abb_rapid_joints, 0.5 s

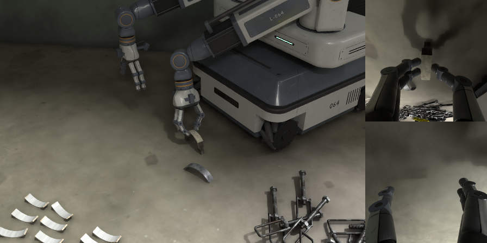R joints 17 73 70 0 -73 -107, 500 -304 134, 0 0 -100, 0 100 0, 126, tips 0 -75 146, 12 74 147, -12 74 147. L joints -31 63 80 -17 -70 35, 446 16 57, 6 29 -95, -100 5 -4, 19, tips 0 18 145, 12 -18 146, -12 -18 146. Torso joints 10. Camera 1097 1003 891, -44 -70 -56, -84 55 -3
T_ROB_R: MoveAbsJ [16.6,73.2,70.3,0.0,-73.2,-106.6], vmax, fine, tool0;
T_ROB_R: g_MoveTo 126.1;
T_ROB_R: Set_thumb [0.0,-74.9,145.6];
T_ROB_R: Set_index [11.5,73.6,146.7];
T_ROB_R: Set_middle [-11.5,73.6,146.7];
T_ROB_L: MoveAbsJ [-30.5,62.7,79.7,-17.4,-69.7,35.2], vmax, fine, tool0;
T_ROB_L: g_MoveTo 19.0;
T_ROB_L: Set_thumb [0.0,18.3,145.2];
T_ROB_L: Set_index [11.5,-17.9,146.4];
T_ROB_L: Set_middle [-11.5,-17.7,146.2];
Set_torso [10.3];

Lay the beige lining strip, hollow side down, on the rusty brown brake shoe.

T_ROB_L: g_MoveTo 32.9;
T_ROB_L: Set_thumb [0.0,26.4,145.3];
T_ROB_L: Set_index [11.5,-25.4,146.5];
T_ROB_L: Set_middle [-11.5,-25.3,146.3];
